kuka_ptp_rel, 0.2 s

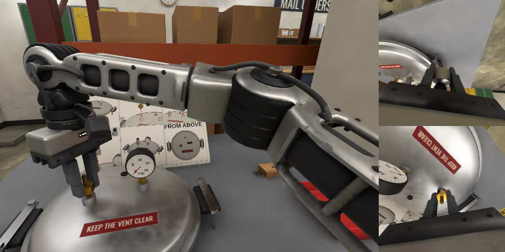R joints 110 -6 -90 60 -72 98 -164, 455 84 110, 0 0 -100, -78 63 0, 21. L joints -24 97 52 133 -76 78 -158, 360 265 120, 44 -24 -87, 48 88 0, 33. Torso joints 239. Base. Head -15 21. Camera 130 -25 333, 90 -25 -35, -27 -96 0

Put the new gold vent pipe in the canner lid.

R: PTP_REL {A1 -0.44, A2 0.11, A3 -0.24, A4 0.44, A5 -0.26, A6 -0.46, A7 0.20}
R: GRIP(0.3)
L: GRIP(0.0)
